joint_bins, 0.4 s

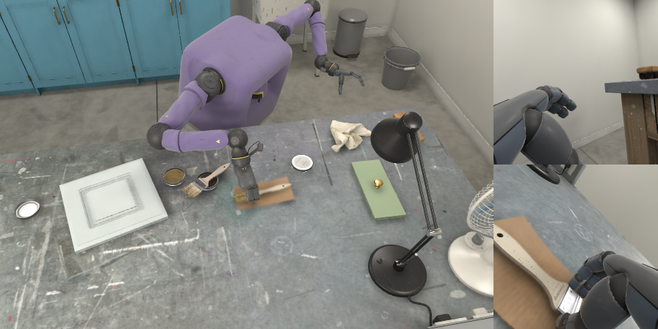R joints 67 86 -44 115 58 -84 66, 508 -505 918, 1 0 -100, 77 -63 0, 33, tips 17 16 106, 26 64 106, 7 65 106. L joints 16 95 -44 134 140 48 -20, 492 367 841, 66 -39 -64, -74 -47 -48, 83, tips 17 15 102, 26 -96 105, 7 -96 105. Torso joints 204. Camera 1020 -1233 2010, -40 56 -73, 81 58 -1

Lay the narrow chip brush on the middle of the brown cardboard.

128 128 128 128 128 128 128 178 126 96 133 128 155 132 128 148 130 128 128 128 128 128 128 128 255 128 128 128 128 128 128 128 128 128 128
